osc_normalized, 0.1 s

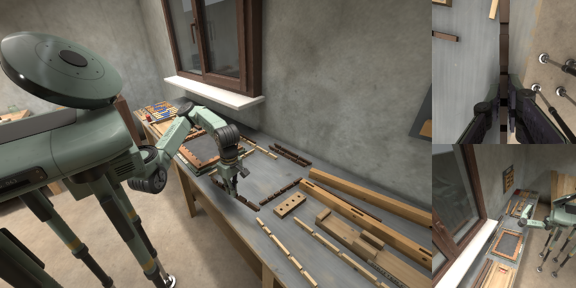R 487 -176 112, 0 -1 -100, -99 -17 0, 9. Base. Camera 187 -646 672, 41 75 -52, 83 -54 -12

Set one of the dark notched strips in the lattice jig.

[0.043, 0.157, -0.003, 0.001, 0.002, 0.102, 1.00, 0.000, 0.000, 0.000]
